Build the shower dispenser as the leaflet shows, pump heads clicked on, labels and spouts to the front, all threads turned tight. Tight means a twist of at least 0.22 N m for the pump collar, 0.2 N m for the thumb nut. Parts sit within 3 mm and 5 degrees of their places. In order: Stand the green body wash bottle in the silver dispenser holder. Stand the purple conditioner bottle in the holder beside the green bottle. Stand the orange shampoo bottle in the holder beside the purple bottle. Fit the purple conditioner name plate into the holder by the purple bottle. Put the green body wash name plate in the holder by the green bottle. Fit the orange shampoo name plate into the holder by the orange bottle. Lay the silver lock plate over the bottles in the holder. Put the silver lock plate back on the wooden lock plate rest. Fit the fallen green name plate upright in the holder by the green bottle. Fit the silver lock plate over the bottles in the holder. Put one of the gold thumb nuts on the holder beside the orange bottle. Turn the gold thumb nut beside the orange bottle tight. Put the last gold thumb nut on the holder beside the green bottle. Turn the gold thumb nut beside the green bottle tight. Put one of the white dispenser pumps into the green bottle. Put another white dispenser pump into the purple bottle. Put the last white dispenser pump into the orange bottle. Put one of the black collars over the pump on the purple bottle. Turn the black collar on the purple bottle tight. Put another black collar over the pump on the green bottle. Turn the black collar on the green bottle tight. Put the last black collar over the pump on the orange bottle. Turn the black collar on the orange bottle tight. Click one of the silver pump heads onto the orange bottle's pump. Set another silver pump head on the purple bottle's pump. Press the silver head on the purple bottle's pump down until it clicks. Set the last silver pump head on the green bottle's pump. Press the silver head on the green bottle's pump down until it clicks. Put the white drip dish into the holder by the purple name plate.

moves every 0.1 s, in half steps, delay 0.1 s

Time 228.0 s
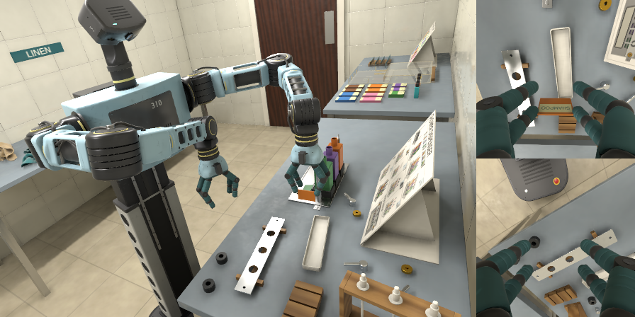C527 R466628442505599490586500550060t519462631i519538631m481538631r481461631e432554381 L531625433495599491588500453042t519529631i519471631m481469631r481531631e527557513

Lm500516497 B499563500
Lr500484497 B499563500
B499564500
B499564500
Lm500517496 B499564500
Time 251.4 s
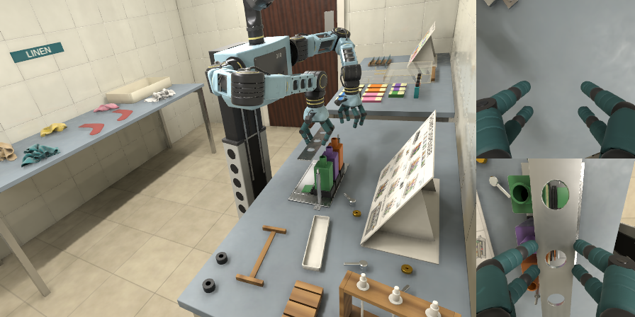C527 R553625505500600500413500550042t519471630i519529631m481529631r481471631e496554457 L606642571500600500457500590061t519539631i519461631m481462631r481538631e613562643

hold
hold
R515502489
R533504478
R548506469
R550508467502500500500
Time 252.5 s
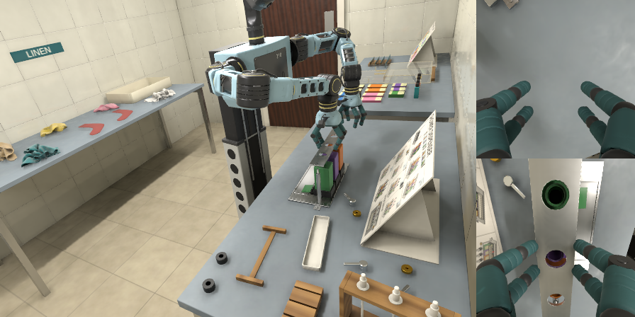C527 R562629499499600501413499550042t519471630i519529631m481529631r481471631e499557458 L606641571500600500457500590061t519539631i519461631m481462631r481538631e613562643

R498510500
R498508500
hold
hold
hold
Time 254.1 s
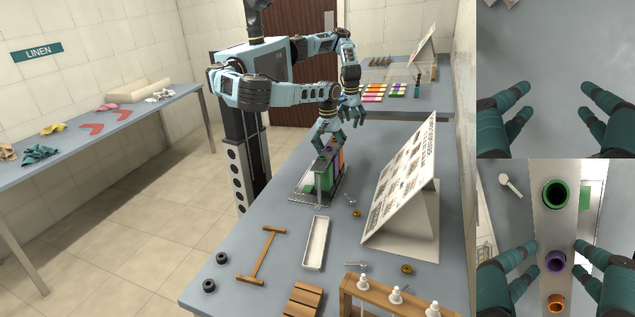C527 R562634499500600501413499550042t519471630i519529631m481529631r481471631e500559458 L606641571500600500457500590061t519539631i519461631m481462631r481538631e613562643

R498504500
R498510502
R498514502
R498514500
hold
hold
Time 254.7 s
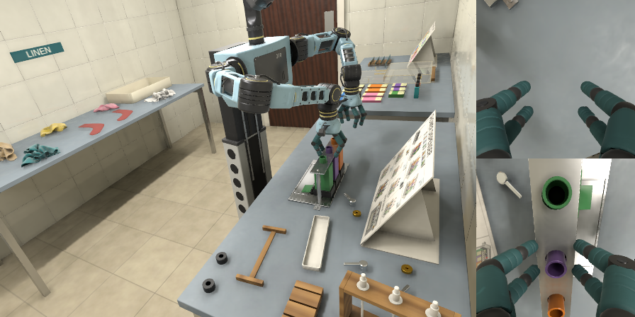C527 R562636499500600501413499550042t519471630i519529631m481529631r481471631e500560458 L606641571500600500457500590061t519539631i519461631m481462631r481538631e613562643

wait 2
R496500502t500509499i500483496m500484496r500516496
Rt500501500i500501500m500501500r500501500
Rt500498500i500502500m500502500r500498500
Rt500496500i500504500m500504500r500496500
R498500500t500493500i500506500m500506500r500493500
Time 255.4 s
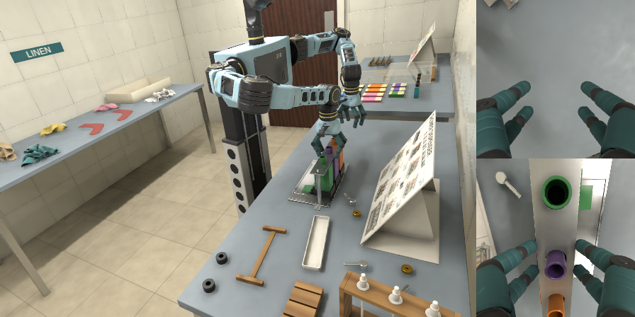C527 R562637499500600501413499550046t519470631i519532631m481532631r481470631e500560458 L606641571500600500457500590061t519539631i519461631m481462631r481538631e613562643

Rt500493500r500492500
Rr500495500
Rt500499500i500501500m500501500r500498500
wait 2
R496500500498500500500t500503501i500495500m500495500r500505500
R496500502t500511499i500484498m500484498r500516498
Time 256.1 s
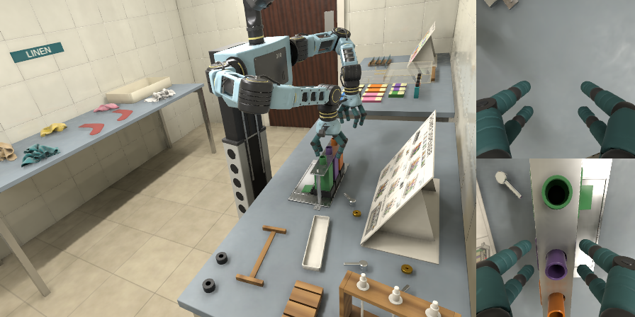C527 R562637499500600501413499550058t519463631i519537631m481537631r481463631e500561458 L606641571500600500457500590061t519539631i519461631m481462631r481538631e613562643

Rt500505500i500495500m500495500r500505500
R496498502498500500500t500505500i500501500m500500501r500504500
Rt500505500i500492499m500492499r500509499
R496500500i500490498
Ri500489498m500489498r500509499
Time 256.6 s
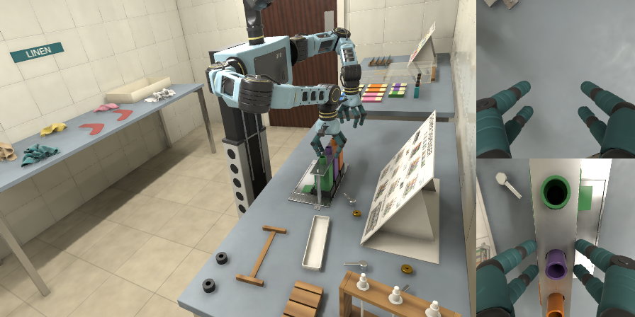C527 R562637500500600500413500550045t519470631i519531631m481531631r481470631e501560458 L606641571500600500457500590061t519539631i519461631m481462631r481538631e613562643

Rt500504499
Rm500491498
Rt500505499
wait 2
R498492500
R498484500
R498474500e498482500 Le502500498
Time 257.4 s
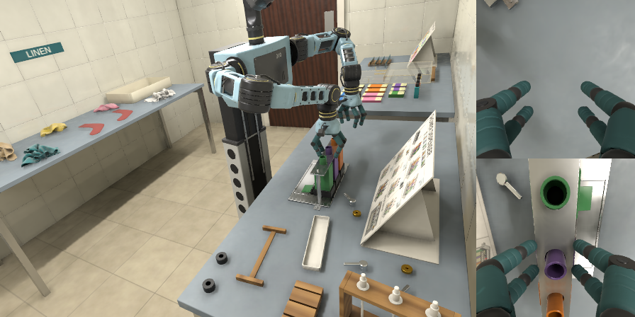C527 R562636499500600500413500550043t519470631i519529631m481529631r481470631e501560458 L606641571500600500457500590061t519539631i519461631m481462631r481538631e613562643

R496466500t500505499i500492499m500492499r500509498
R498454500t500498501i500505502m500505502r500496501
R498448502i500507502m500507502
R498458500
hold
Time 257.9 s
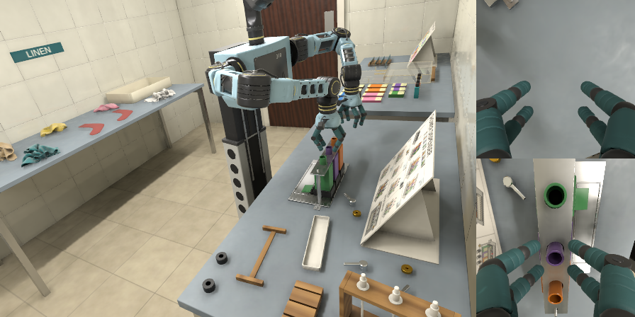C527 R562629499500600500413500550035t519473631i519525631m481525631r481475631e500556458 L606641571500600500457500590061t519539631i519461631m481462631r481538631e613562643

hold
hold
hold
Rt500499500i500501500m500501500r500499500
Rt500492502i500508502m500508502r500492502
Rt500480503i500521503m500521503r500479503
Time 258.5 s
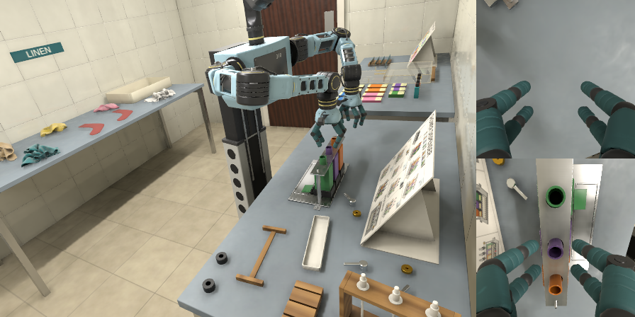C527 R562626499500600500413500550041t519471631i519528631m481528631r481472631e500555458 L606641571500600500457500590061t519539631i519461631m481462631r481538631e613562643

Rt500473501i500531501m500530501r500469501
Rt500474499i500531498m500530498r500470498
Rt500481497r500479497
hold
hold
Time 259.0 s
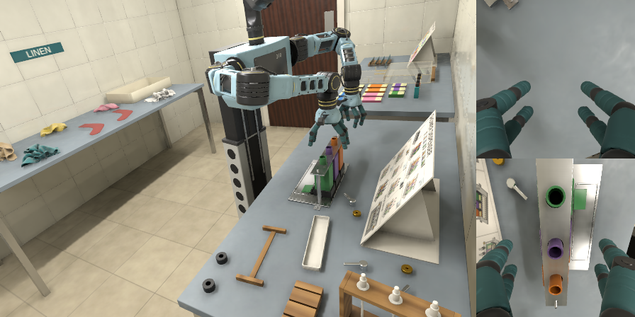C527 R562626499500600500413500550111t519437632i519564632m481563632r481437632e500555458 L606641571500600500457500590061t519539631i519461631m481462631r481538631e613562643

hold
Rt500508500i500492500m500492500r500508500
Rt500512500i500488500m500489500r500512500
Rt500511499m500489499
Rt500511499i500490499m500490499r500510499
Rt500512497i500490499m500489499r500510499
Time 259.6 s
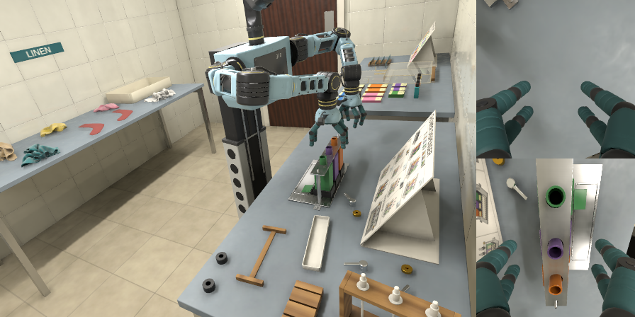C527 R562626499500600500413500550094t519446631i519556632m481555632r481444632e500555458 L606641571500600500457500590061t519539631i519461631m481462631r481538631e613562643

Rt500513490i500490498m500488494r500510498
Rt500518483i500489490m500487488r500511491
Rt500514485i500486485m500483483r500514485
Rt500505493i500485483m500487486r500516483
Rt500503497i500495493m500495494r500505493
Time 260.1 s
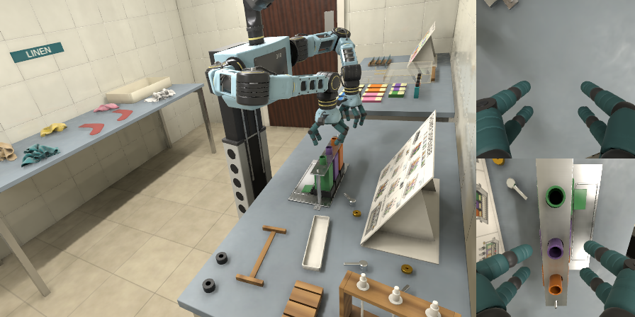C527 R562626499500600500413500550054t519469616i519539624m481536621r481461624e500555458 L606641571500600500457500590061t519539631i519461631m481462631r481538631e613562643

Ri500495494m500497496r500505494
Rt500504498i500497500m500497499r500502500
Rt500500499i500499499m500499499r500501499
Rt500503499i500494498m500494498r500506498
Rt500499500i500499497m500500499r500502497
Ri500499498r500501498
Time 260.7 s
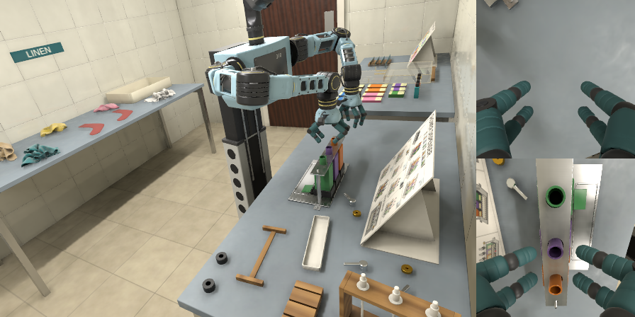C527 R562626499500600500413500550040t519473612i519529614m481527613r481471614e500555458 L606641571500600500457500590061t519539631i519461631m481462631r481538631e613562643

hold
hold
R496518500
R498536500
R498554500
R498560500500498500500
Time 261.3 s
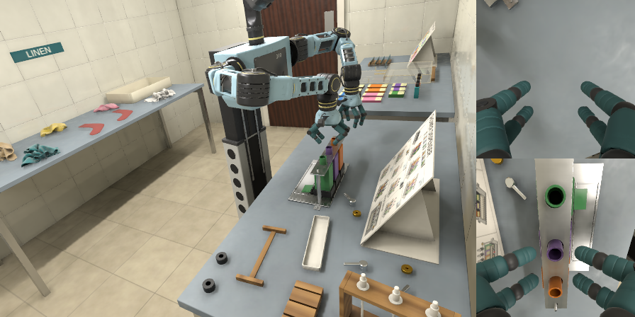C527 R562629499500600500413500550039t519472612i519528612m481528612r481472613e500556458 L606641571500600500457500590061t519539631i519461631m481462631r481538631e613562643

R496556502
R496546502
R496530500500500498500
hold
hold
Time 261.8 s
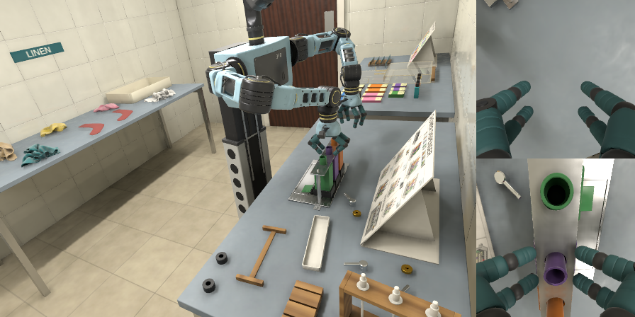C527 R562639499499600500413499549039t519472612i519528612m481528612r481472613e501561459 L606641571500600500457500590061t519539631i519461631m481462631r481538631e613562643

hold
hold
R498502502
R498504502t500503497i500497497m500497497r500503497
R498504500t500509497i500491497m500491497r500508497
Rt500509498i500491497m500491497r500509497
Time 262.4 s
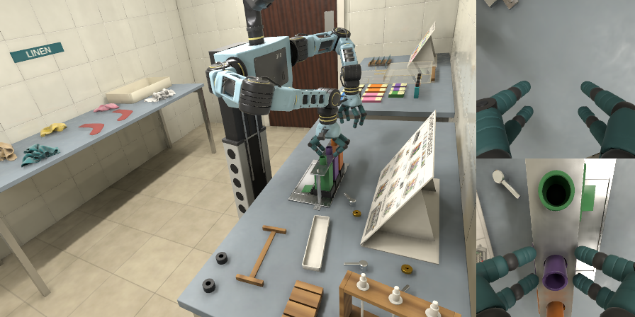C527 R562640499500600500413500549038t519473611i519527612m481527612r481473612e501562459 L606641571500600500457500590061t519539631i519461631m481462631r481538631e613562643

R498502500t500501499i500498499m500498499r500502499
Rt500503497i500493496m500493496r500505497
Rt500506496i500489494m500489494r500509495
Rt500507496r500510495
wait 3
R496496500
R496490500
R498482500
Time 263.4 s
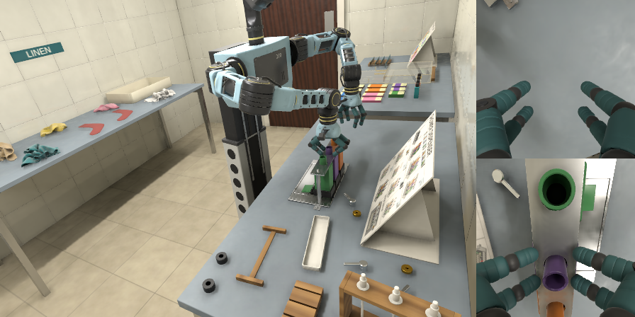C527 R562640499500600500413500549034t519475610i519525610m481525610r481475610e501562459 L606641571500600500457500590061t519539631i519461631m481462631r481538631e613562643

R498474500
R498468500
R498462500
R498456500
R496454500
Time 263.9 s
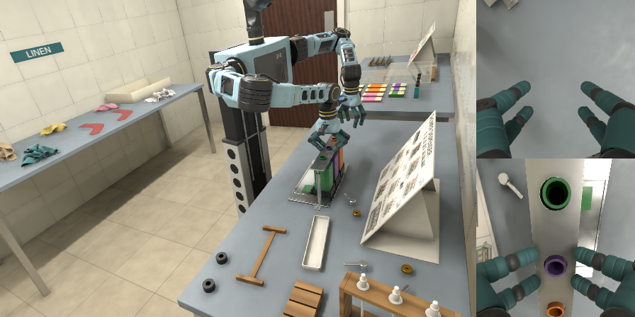C527 R562635499500600500413500549034t519475610i519525610m481525610r481475610e501560458 L606641571500600500457500590061t519539631i519461631m481462631r481538631e613562643

R496466500
hold
R498492500
hold
hold
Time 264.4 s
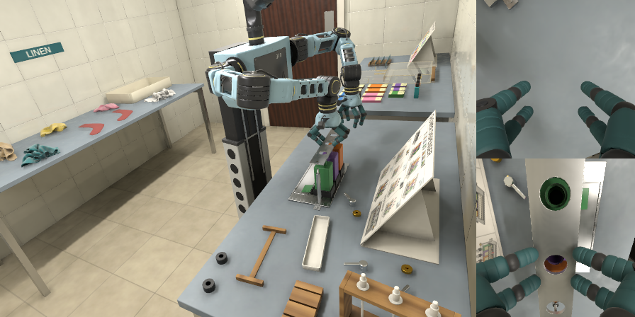C527 R562630499500600500413500549034t519475610i519525610m481525610r481475610e500557458 L606641571500600500457500590061t519539631i519461631m481462631r481538631e613562643

hold
R487480489
R472464472
R447460445500498500500
R423468419
R408482398500496500500e371490474
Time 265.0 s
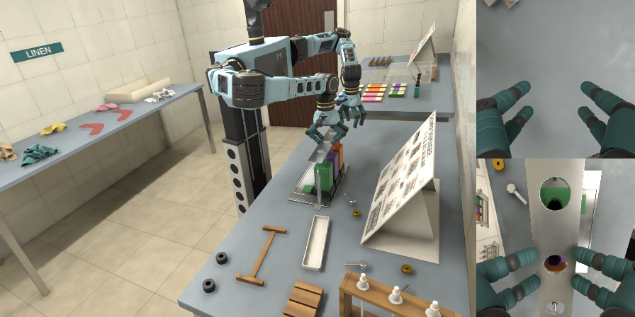C527 R559626496500600500413500549034t519475610i519525610m481525610r481475610e494555456 L606642571500600500457500590061t519539631i519461631m481462631r481538631e613562643

R399494389e363494483
R395504385500496500500
R395512385
R395520385500496502500
R395524387
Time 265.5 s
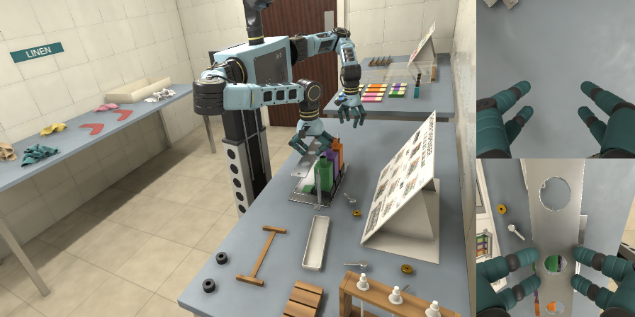C527 R540624474501600501412501547034t519475610i519525610m481525610r481475610e467555453 L606641571500600500457500590061t519539631i519461631m481462631r481538631e613562643

R395530387498496502500
R397534387
R397540389
R399544389498498502500
R399552391
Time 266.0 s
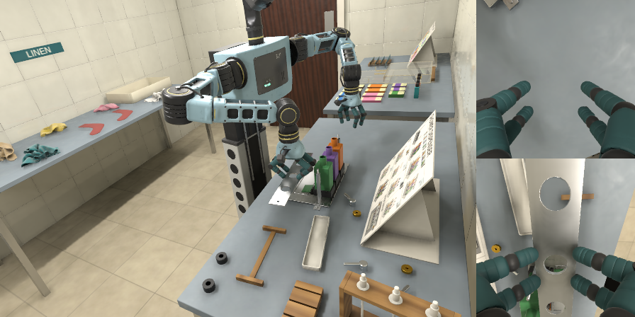C527 R520630451501600501411500545034t519475610i519525610m481525610r481475610e445559458 L606641571500600500457500590061t519539631i519461631m481462631r481538631e613562643

R401558393498496502500
R404566398
R408576400
R416590408498498500500
R425602419e523514485
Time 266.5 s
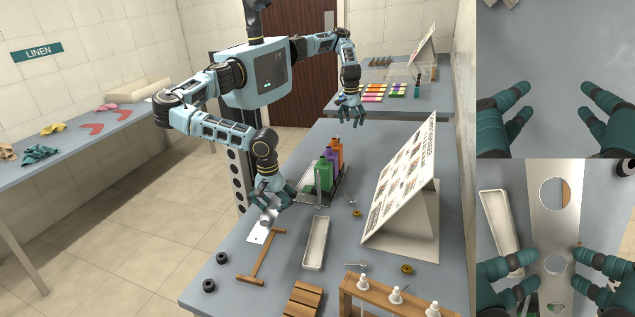C527 R501643429500600501410500543034t519475610i519525610m481525610r481475610e437561463 L606641570500600500457500590061t519539631i519461631m481462631r481538631e613562643

R444604440e533514482
R460594459496498502500
R477564479
R489536491
hold
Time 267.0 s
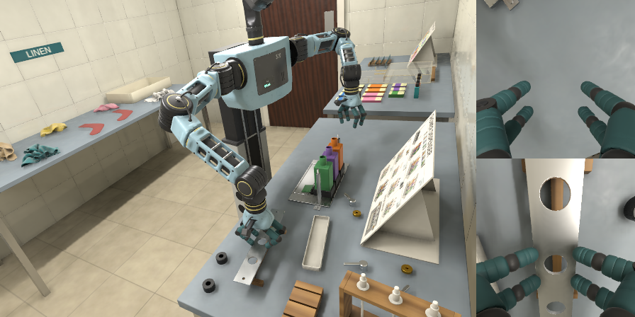C527 R490662417500600501409500542034t519475610i519525610m481525610r481475610e442564460 L606641570500600500457500590061t519539631i519461631m481462631r481538631e613562643

hold
hold
hold
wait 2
R502496504
hold
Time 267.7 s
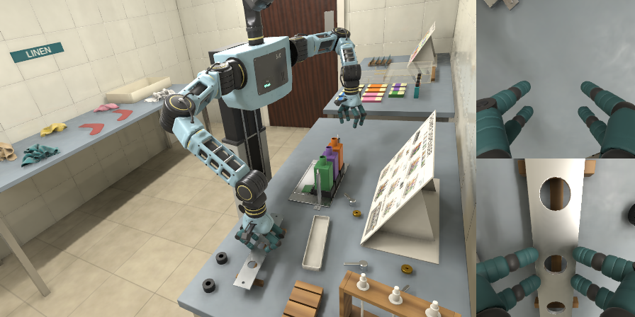C527 R490664417500600500409500542034t519475610i519525610m481525610r481475610e443565459 L606641570500600500457500590061t519539631i519461631m481462631r481538631e613562643

hold
hold
hold
R500510502
R498524502
R498530502
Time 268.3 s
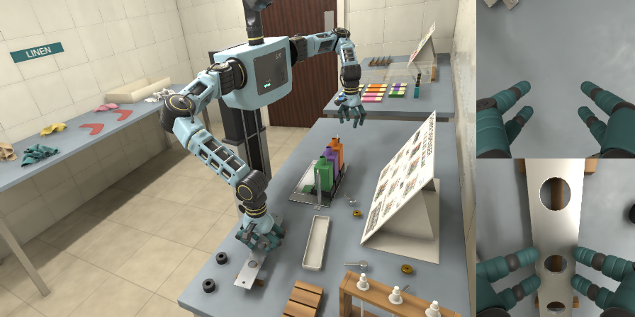C527 R490664417500600500409500542034t519475610i519525610m481525610r481475610e443565459 L606641570500600500457500590061t519539631i519461631m481462631r481538631e613562643

R498528502
hold
hold
hold
hold
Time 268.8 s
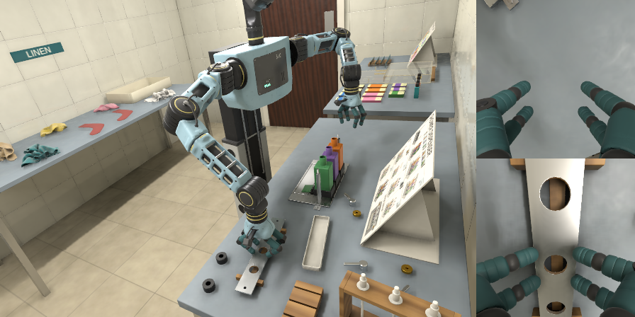C527 R490669417500600500409500542034t519475610i519525610m481525610r481475610e446567458 L606641570500600500457500590061t519539631i519461631m481462631r481538631e613562643

R500500502t500505497i500492496m500492496r500508497
Rt500502499i500497499m500497499r500503499
Rt500499501i500501501m500501501r500499501
Rt500498502i500502502m500502502r500498502
hold
Ri500502502m500502502r500498502
Rt500499501
Ri500502502m500502502
hold
Ri500502502m500502502
hold
Ri500503502m500503502
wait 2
R498480502
R500460506500504500500
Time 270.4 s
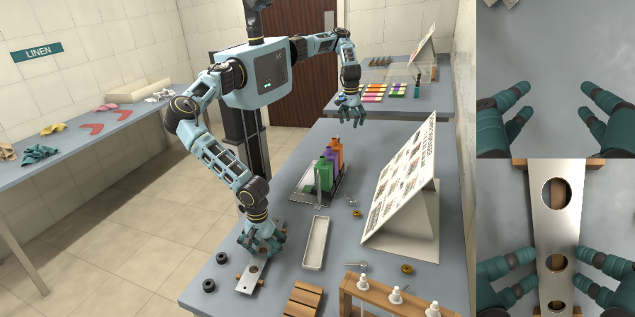C527 R490668417500600500409500542039t519472613i519528613m481528613r481472613e446567458 L606641571500600500457500590061t519539631i519461631m481462631r481538631e613562643

R511448521500514498500i500500499
R523450546500526498500i500499499m500499499
R543462577502546498500r500499500
R560474604502562500500t500499500
R570484621502574498500m500500499
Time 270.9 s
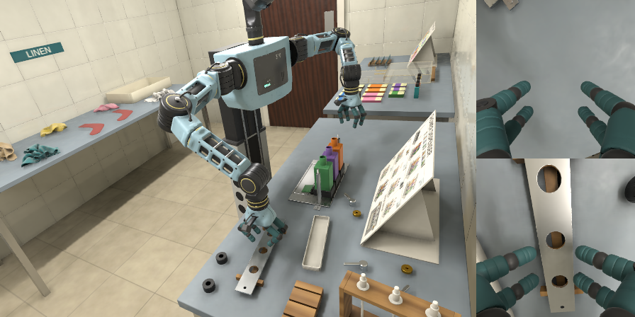C527 R493661423500600500415500553040t519472613i519529613m481528613r481472613e441564461 L606641570500600500457500590061t519539631i519461631m481462631r481538631e613562643

R576492629502580498500
R578496635502582496500e525502488
R577498637504584496500e541502481
R577500637504584496500e552506477
R577502637502584496500
